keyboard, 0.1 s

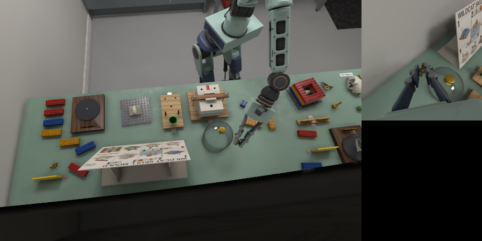R 272 810 225, -37 68 -63, -91 -12 41, 16. Base. Camera 1028, 3 93 36, 100 -3 0

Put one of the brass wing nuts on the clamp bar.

> a16 r6 w13 q4 j1 x3
